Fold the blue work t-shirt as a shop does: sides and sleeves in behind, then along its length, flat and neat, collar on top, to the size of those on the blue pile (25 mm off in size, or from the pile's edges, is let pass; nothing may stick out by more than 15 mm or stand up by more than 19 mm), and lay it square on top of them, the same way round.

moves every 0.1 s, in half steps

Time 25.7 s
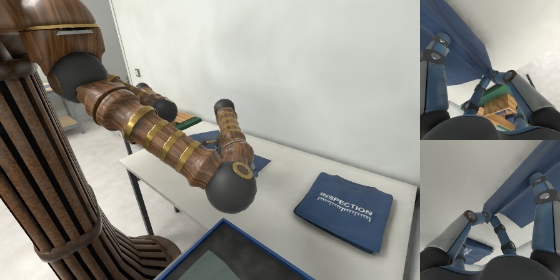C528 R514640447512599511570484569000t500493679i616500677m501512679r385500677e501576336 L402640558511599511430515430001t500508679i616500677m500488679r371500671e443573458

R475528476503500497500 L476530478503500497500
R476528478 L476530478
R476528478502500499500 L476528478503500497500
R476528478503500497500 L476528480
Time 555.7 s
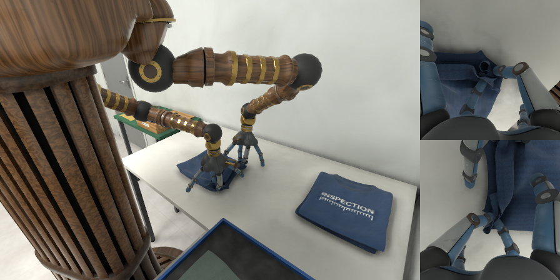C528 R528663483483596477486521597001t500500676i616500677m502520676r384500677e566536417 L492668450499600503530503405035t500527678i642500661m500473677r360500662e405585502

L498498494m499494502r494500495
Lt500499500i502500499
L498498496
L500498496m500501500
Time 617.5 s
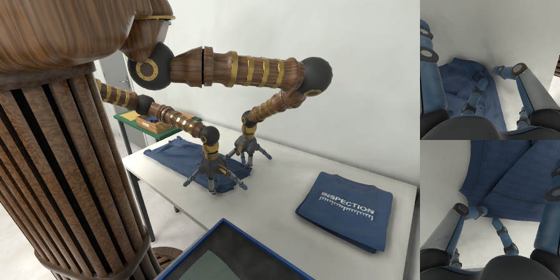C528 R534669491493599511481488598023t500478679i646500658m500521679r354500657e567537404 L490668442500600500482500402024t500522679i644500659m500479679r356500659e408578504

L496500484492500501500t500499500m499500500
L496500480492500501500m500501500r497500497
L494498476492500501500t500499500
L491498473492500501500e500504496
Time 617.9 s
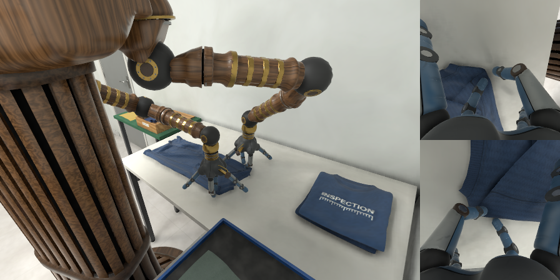C528 R534669491493599511481488598023t500478679i646500658m500521679r354500657e567537404 L489668438499600493482493402023t500521679i645500659m500479679r357500660e407580503

L489496474e503502497
L490486476500496500500e507498497
R497500499 L491474478504494498500
R500492500500500500500 L492466486506494500500
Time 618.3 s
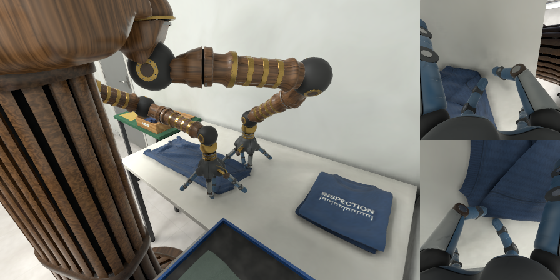C528 R534669491493599511481488598024t500478679i646500658m500521679r354500657e567537404 L488665433499600493485493401022t500521679i645500659m500479679r357500660e408580503

R500480500 L492464492506494500500
R499468503 L495462498506494498500
R499460503497500499500t500502499 L494464502507492497500
R499456503 L493464505507492497500e509480507
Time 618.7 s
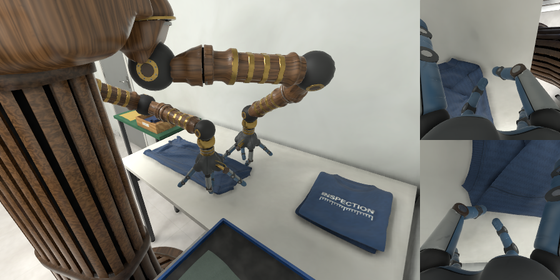C528 R534662491493599510481489598025t500476680i646500658m500521679r354500657e568533404 L487656433502600499491499400022t500521679i645500659m500480679r357500660e409578504

R499454503497500499500 L492466506507494497500
R500452504497500499500t500502499 L490468508506494498500
R500454504496500500500 L489470509506492498500
R502456504e500470511 L489472511506492498500
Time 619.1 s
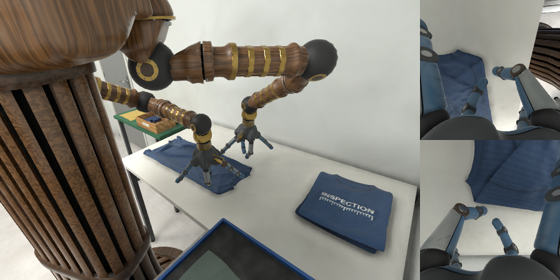C528 R535653492494600508481491598023t500478679i646500658m500521679r354500657e568526404 L486650435503600503496503400022t500521679i645500659m500480679r357500660e409575506

R499458503e499472509 L489474511506494498500
R498466501497500499500 L491478510506496498500
R500474500 L492482506506496498500
R500484500 L494490502
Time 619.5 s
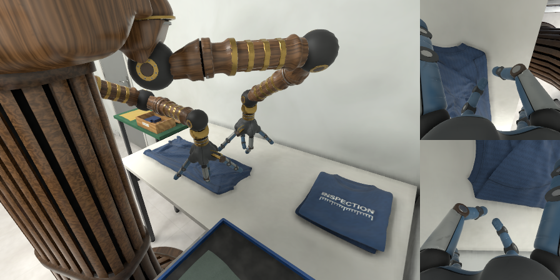C528 R535645493494600506481493598023t500478679i646500658m500521679r354500657e569520405 L484645438506600507500507400022t500521679i645500659m500480679r357500660e408573508

L496496500
R497498499
hold
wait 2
L489496509
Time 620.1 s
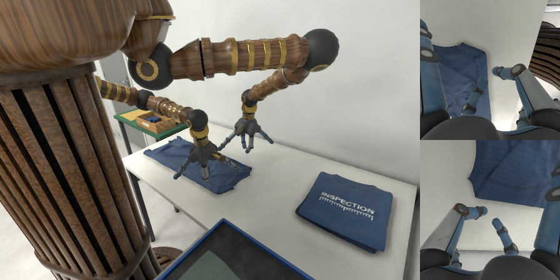C528 R535645493494600506481493598023t500478679i646500658m500521679r354500657e569519405 L484645438505600507500507400022t500521679i645500659m500480679r357500660e408573508

L479494522500502500500e479494522
L471494529498504501500e471492529
L468494533498504501500e467494529
L466492538500504500500e463496531
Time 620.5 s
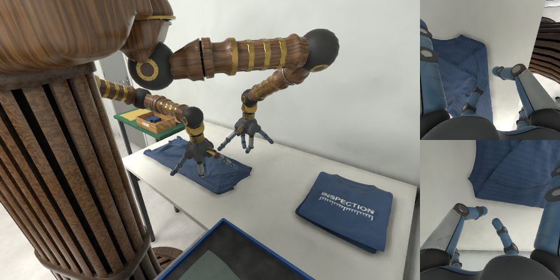C528 R535645493494600506481493598023t500478679i646500658m500521679r354500657e569519405 L479644444505600506498506400022t500521679i645500659m500480679r357500660e402572514

L465490541500504500500e461494531
L462492544501504502500e457492533
L459492547501506502500e454488535
L456492551499506503500e447488535
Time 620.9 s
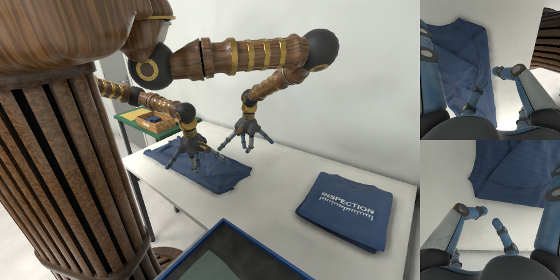C528 R535645493494600506481493598023t500478679i646500658m500521679r354500657e569519405 L472643453506600506494506400022t500521679i645500659m500480679r357500660e392570522

L456492555499506503500e444486537
L455492558501506502500e441484535
L453492559500506500500e435482536
L452492561499508503500
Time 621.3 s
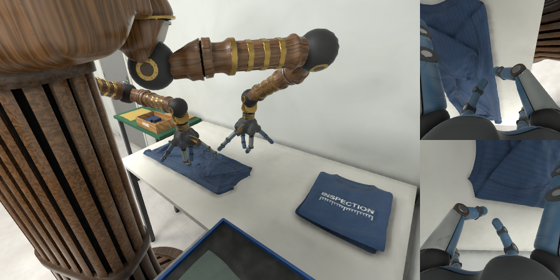C528 R535645493494600506481493598023t500478679i646500658m500521679r354500657e569519405 L462641467506600505489506401022t500521679i645500659m500480679r357500660e378567530

L451494564499508503500
L452496566501508502500
R496498500500498500500 L451498568501508502500e431474527
R486496504500494500500 L450500573499510503500e430470525
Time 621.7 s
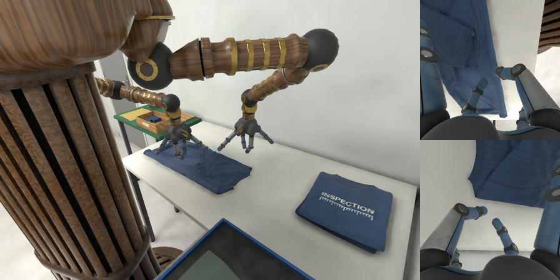C528 R535645493494600506481493598023t500478679i646500658m500521679r354500657e569519405 L451640482505600505482506402022t500521679i645500659m500480679r357500660e362562537

R474496506499492498500 L453500574499510503500e429472521
R465496510499488498500 L452500577501510502500e431472516
R460494513499486498500 L452500577501510502500e434472513
R453494513499484498500 L454498578501510502500e437472511
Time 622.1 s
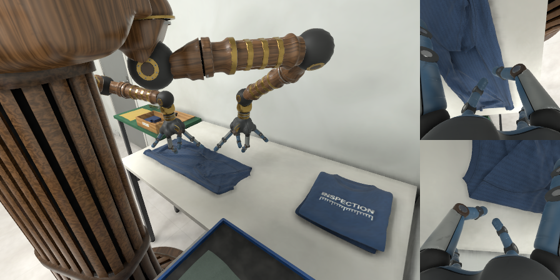C528 R528645495494600505473493596023t500478679i646500658m500521679r354500657e568519410 L441641499504600504474505404022t500521679i645500659m500480679r357500660e345556541

R449496513498482496500 L456500577501510502500e443470509
R445496514498480496500 L457500579501510502500
R442496516499480498500 L457500579499510503500
R438498513499480498500e491504556 L459500578499510503500
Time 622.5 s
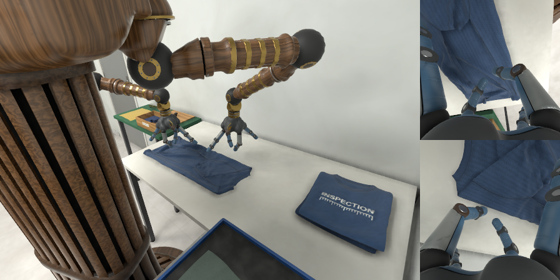C528 R519644498496600504460495592023t500478679i646500658m500521679r354500657e566520420 L433641514503600504467505406022t500521679i645500659m500480679r357500660e332550542

R438498513499478498500 L463500576501512502500
R436498514499478498500 L464502574501512502500
R433498511499478498500 L464502574501512502500e468476500
R435502510498478496500 L467502570500512500500e471480499
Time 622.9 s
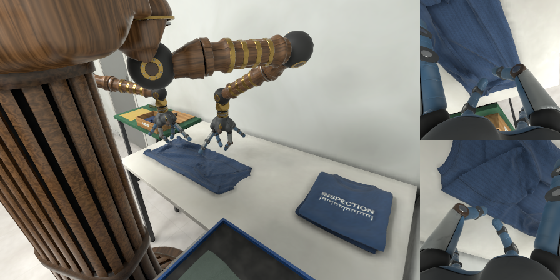C528 R503644502497600502444496583023t500478679i646500658m500521679r354500657e563520431 L425642533502600503457503410022t500521679i645500659m500480679r357500660e323545542

R437506509498480496500 L468502568500512500500e473484498
R434510508499480498500 L469506565500512500500e480490498
R435512505500480500500 L472512562500512500500e484492498
R439514504499482498500 L475516558501512502500e493498499
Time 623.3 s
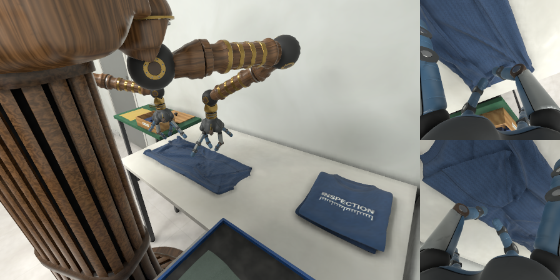C528 R491646504498600501433498574023t500478679i646500658m500521679r354500657e558523444 L419643547502600502450503414022t500521679i645500659m500480679r357500660e317542542

R442516502499484498500 L477518555501512502500e497502499
R444518502499484498500 L480520552498510501500
R448518500500484500500 L481518549498510501500
R452516500500486500500e474514541 L484518544500510500500
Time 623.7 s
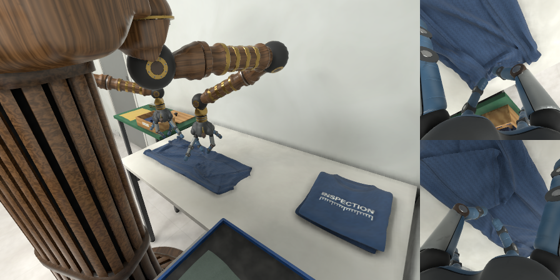C528 R478651505500600500423500564023t500478679i646500658m500521679r354500657e553528454 L414648560501600500441501419022t500521679i645500659m500480679r357500660e316543541

R459514500502488499500e474514537 L486516538500510500500
R465512499501490497500 L488514533501508502500
R472510496500494500500 L490510528501506502500
R486506497500496500500 L495506513
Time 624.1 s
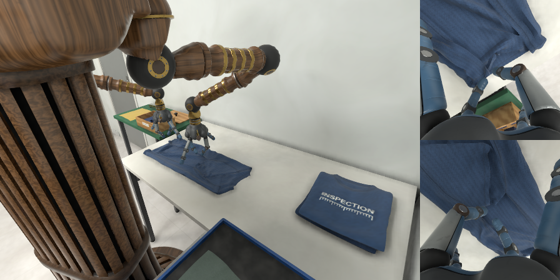C528 R471653505501600500419500558023t500478679i646500658m500521679r354500657e548531460 L412651568500600500437500423022t500521679i645500659m500480679r357500660e317544541

L499500503502502499500
R499498498
hold
R499500498500502500500
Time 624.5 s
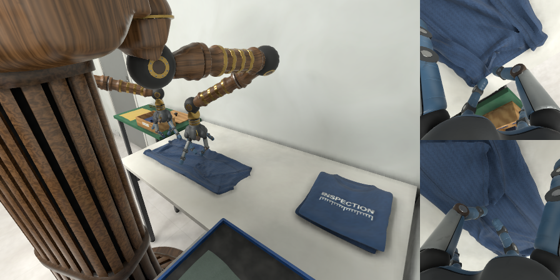C528 R470654505500600500418500557023t500478679i646500658m500521679r354500657e548531461 L411652569500600500435500424022t500521679i645500659m500480679r357500660e317544541

R497504497498508501500
R494506496498514501500
R491510495500518500500
R491514493499522498500
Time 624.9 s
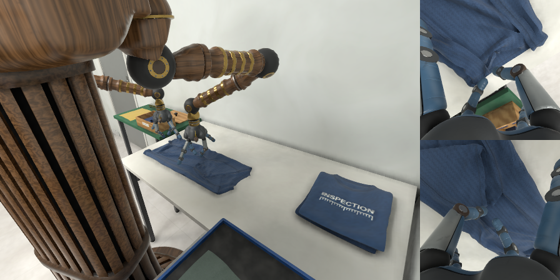C528 R468656505500600499424501565023t500478679i646500658m500521679r354500657e548534460 L411652569500600500435500424022t500521679i645500659m500480679r357500660e317544541

R490516491499524498500
R488516492499524498500
R491518493499522498500e494524502
R491520493500520500500e490522506
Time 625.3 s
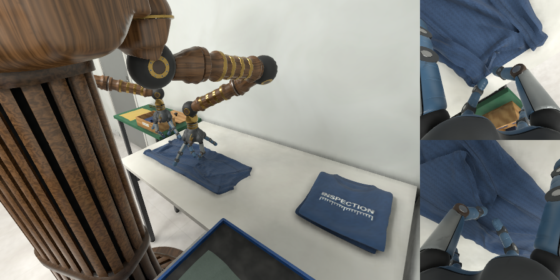C528 R467659504501600498435502576023t500478679i646500658m500521679r354500657e546540461 L411652569500600500435500424022t500521679i645500659m500480679r357500660e317544541

R493522494500516500500e491524504
R496520495499512498500
R496520495499510498500
R496520495500508500500
